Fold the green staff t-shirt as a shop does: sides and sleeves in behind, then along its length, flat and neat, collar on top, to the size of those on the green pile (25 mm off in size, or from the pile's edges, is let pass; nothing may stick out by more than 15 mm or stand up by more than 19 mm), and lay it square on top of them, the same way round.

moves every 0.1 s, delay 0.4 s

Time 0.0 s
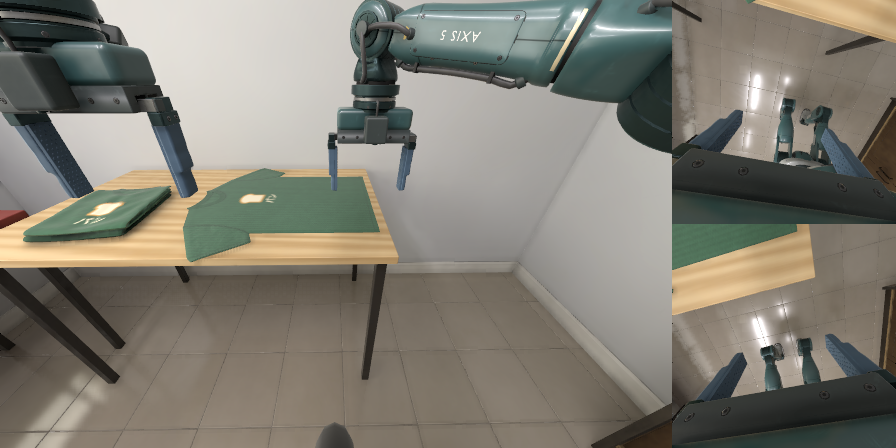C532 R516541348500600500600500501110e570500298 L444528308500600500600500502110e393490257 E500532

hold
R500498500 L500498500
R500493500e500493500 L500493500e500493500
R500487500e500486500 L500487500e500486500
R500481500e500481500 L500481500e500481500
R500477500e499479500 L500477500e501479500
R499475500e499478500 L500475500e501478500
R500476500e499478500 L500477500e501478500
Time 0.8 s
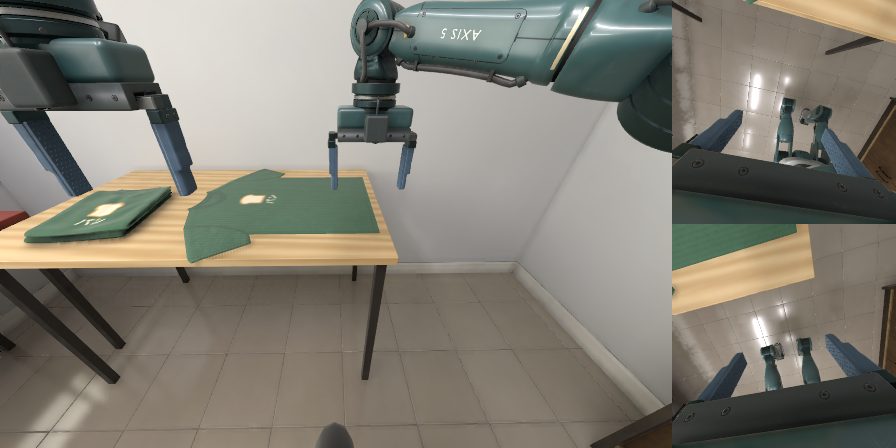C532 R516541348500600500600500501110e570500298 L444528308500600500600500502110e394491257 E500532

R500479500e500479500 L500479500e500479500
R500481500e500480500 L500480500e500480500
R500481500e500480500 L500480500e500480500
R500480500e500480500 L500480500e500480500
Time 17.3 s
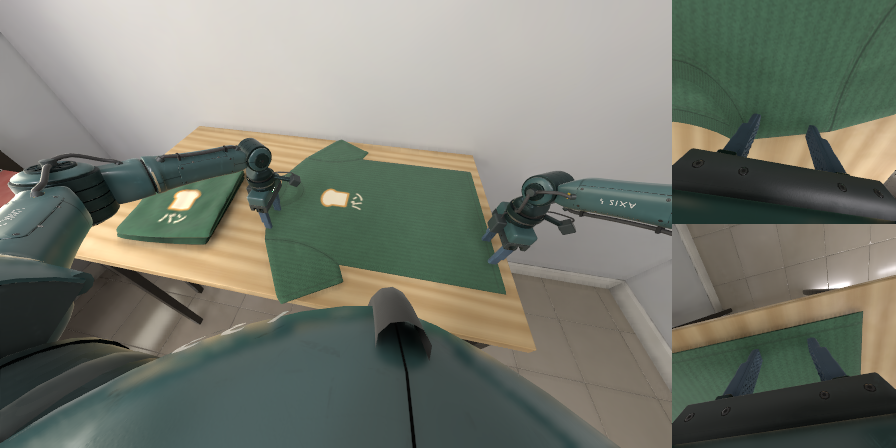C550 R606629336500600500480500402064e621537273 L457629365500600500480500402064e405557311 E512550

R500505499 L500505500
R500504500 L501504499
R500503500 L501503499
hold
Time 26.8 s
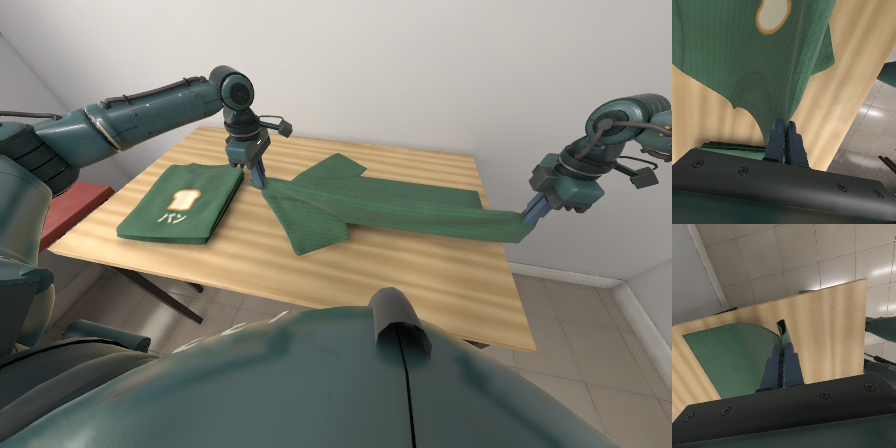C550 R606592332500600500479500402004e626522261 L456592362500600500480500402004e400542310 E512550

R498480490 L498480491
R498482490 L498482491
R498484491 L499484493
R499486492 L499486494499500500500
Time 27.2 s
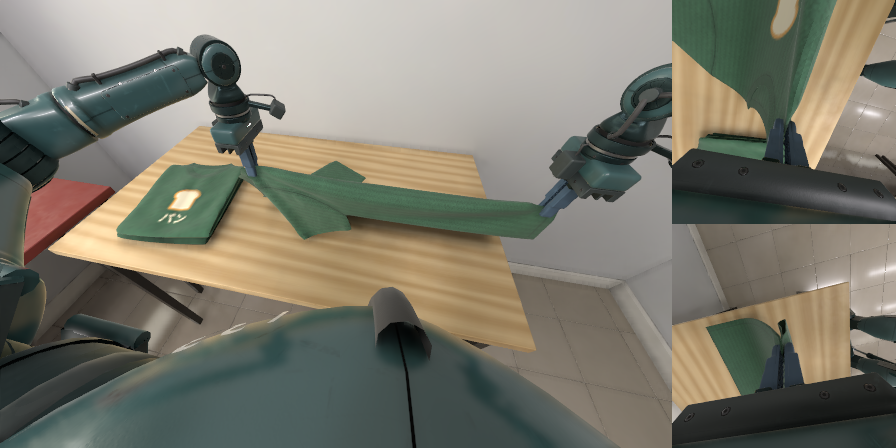C550 R605581328500600500479500402004e627518257 L455581358500600500480500402004e398539309 E512550

R499489494 L499488494
R499491495500500499500 L499490495
hold
R500499499
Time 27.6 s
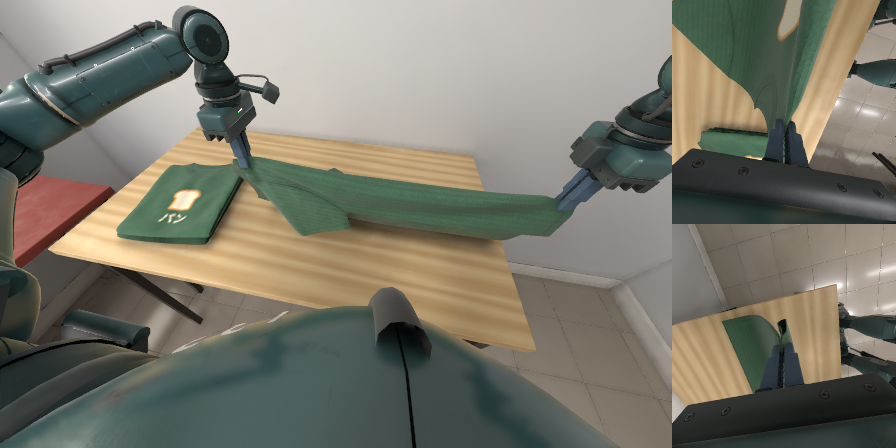C549 R604573323500600500479500402004e628516253 L455573354500600501480501402004e396536308 E512550

hold
L500500500
hold
hold
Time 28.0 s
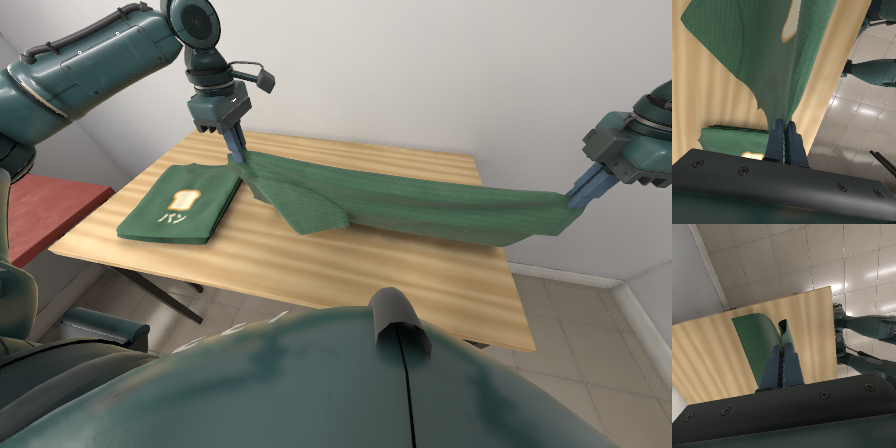C549 R604569321500600500480500402004e629515251 L454569352500600500480500402004e396535307 E512550

hold
hold
hold
hold
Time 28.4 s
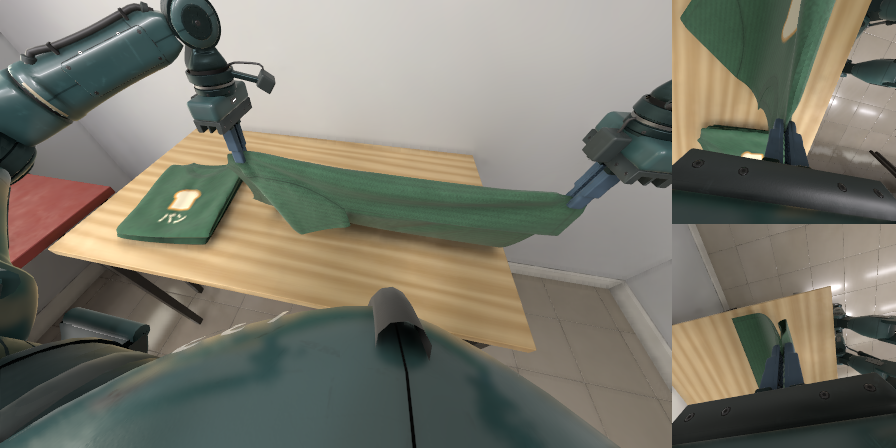C550 R604569321500600500480500402004e629515251 L454569352500600500480500402004e396535307 E512550

hold
hold
hold
hold
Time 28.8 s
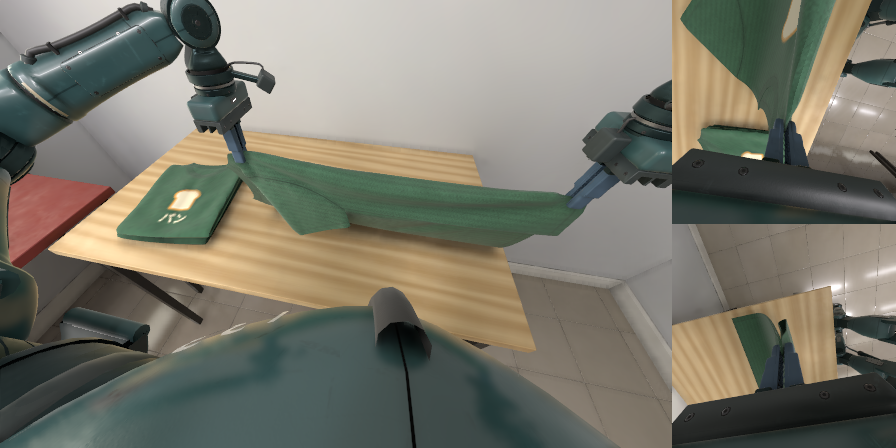C550 R604569321500600500480500402004e629515251 L454569352500600500480500402004e396535307 E512550

hold
hold
hold
hold
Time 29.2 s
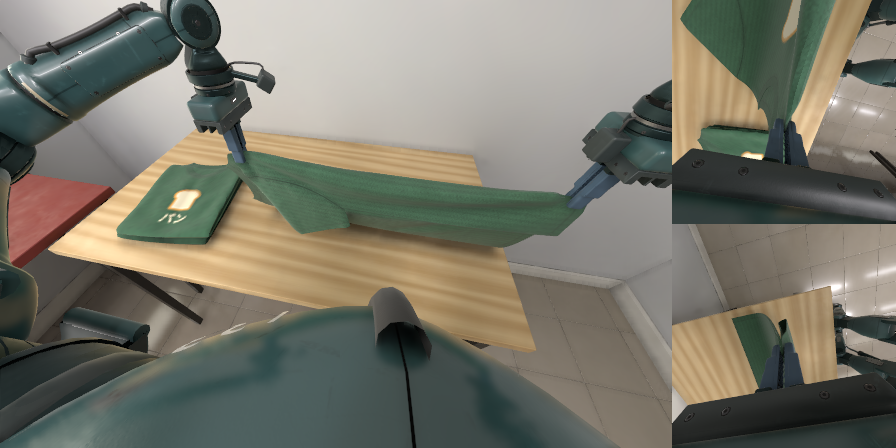C550 R604569321500600500480500402004e629515251 L454569352500600500480500402004e396535307 E512550

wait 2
R500498500 L500498500e499496499
R500493500e499490499 L500493500e499490499
R500485500e499483499 L500485500e499484499
R500478500e500481499 L500478500e500481500
R500475500e500480500 L500475500e501479500
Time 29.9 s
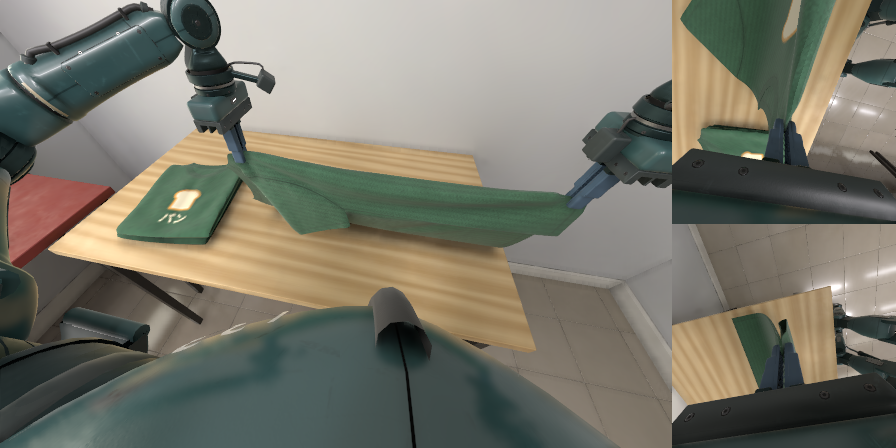C550 R604569321500600500480500402004e629515251 L454569352500600500480500402004e396535307 E512550

R500478500e500480500 L500479500e500480500
R500480500e500480500 L500480500e500480500
R500482500e500481499 L500481500e499481499
R500483500e500482499 L500482500e499483499
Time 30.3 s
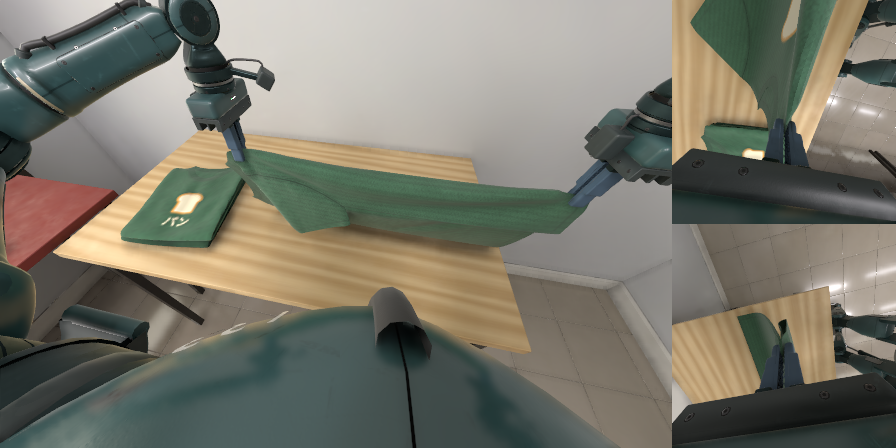C550 R603568321500600500480500402004e629514251 L454568352500600500480500402004e396534307 E512550

R500483500e500483500 L500484500e499484500
R500482500e501482500 L500483500e499483500
R500485500e501481499 L500485500e499482499
R500491499e501486499 L500490500e498486499
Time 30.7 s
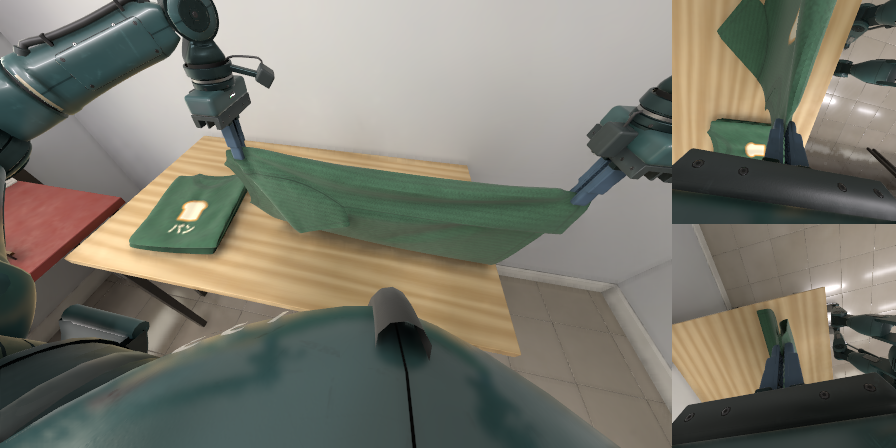C550 R604567321500600500479500402004e628514251 L454567352500600500480500402004e396533307 E512550

hold
hold
hold
hold
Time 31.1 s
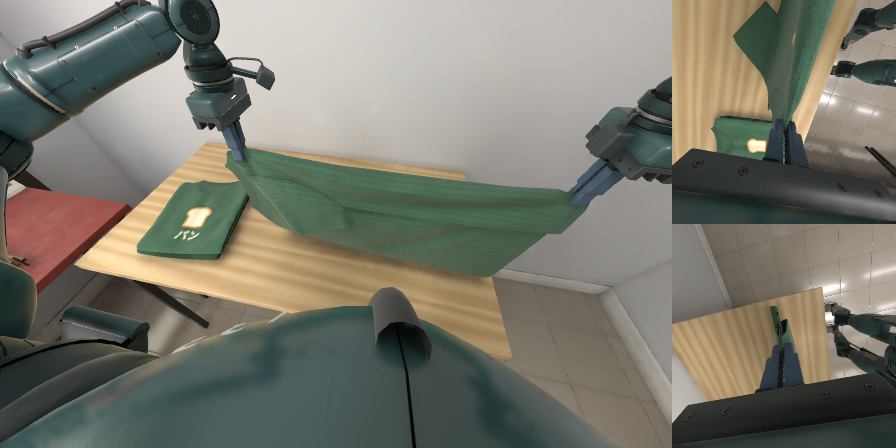C550 R603568321500600500480500402004e629514251 L454568352500600500480500402004e396534307 E512550

hold
hold
hold
hold
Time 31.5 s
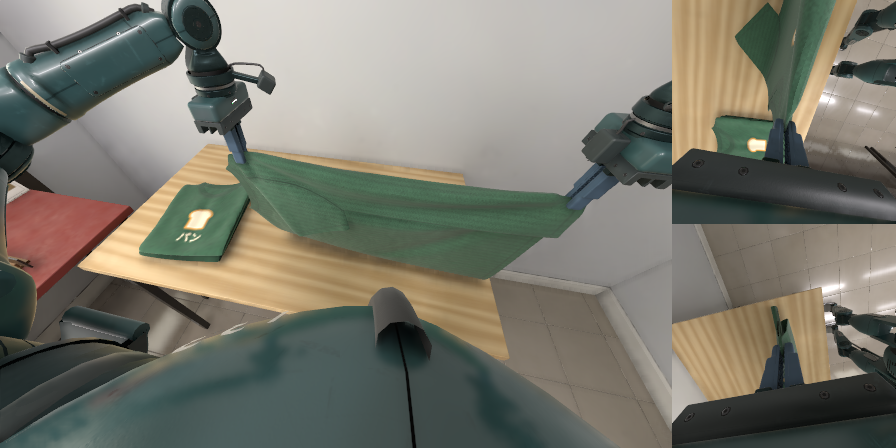C550 R603569321500600500480500402004e629515251 L454569352500600500480500402004e396534307 E512550

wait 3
R500497498501500500500 L499497498501500500500
R500494496502500500500 L499495496502500500500
R499492495503500499500 L499492494503500499500
R499491494503500499500 L498490493503500499500
R499490492503500499500 L498489493504500499500
R498489491504500499500 L498489492504500499500
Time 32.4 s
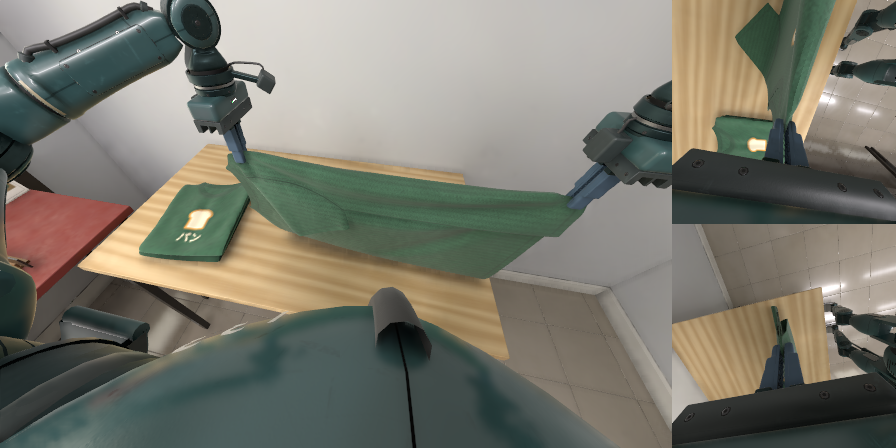C550 R603569321500600500480500402004e629515250 L454569352500600500480500402004e396534307 E512550

R498487491505500499500 L498487491504500499500
R498485491505500499500 L498486490505500499500
R498485490505500499500 L498485489505500499500
R498485488505500499500 L498484489505500499500
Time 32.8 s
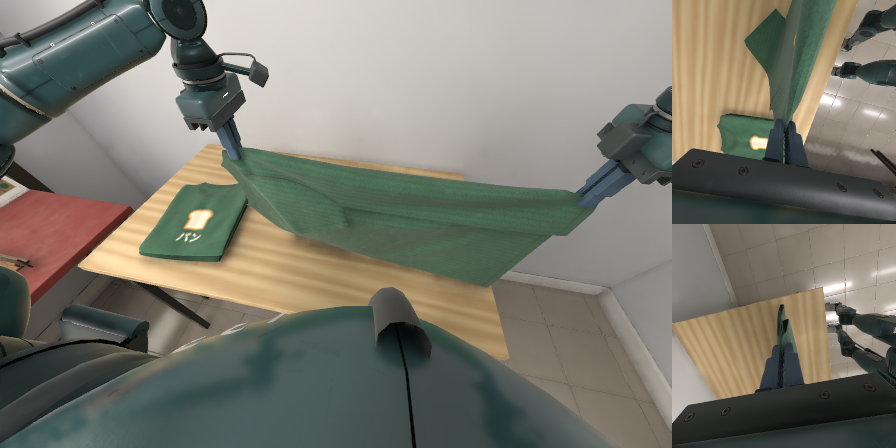C550 R603565319501600505480505402004e630515246 L454565350501600505480505402004e393533304 E512550

R498483488506500499500 L498483489506500499500
R498483488506500499500 L498483488506500499500
R498482487506500499500 L497482487506500499500
R497482487506500498500 L497482487506500499500
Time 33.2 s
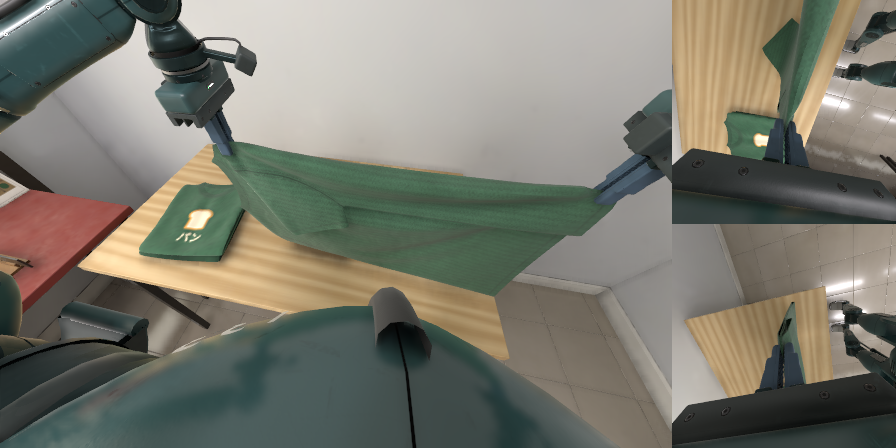C550 R602559314503599513480513403004e632516240 L453559345503599513480513403004e390532301 E512550

R497482488506500498500 L498481487506500499500
R498482488507500499500 L498481488507500499500
R498482488507500499500 L497482488507500498500
R498483487506500499500 L497482487506500498500
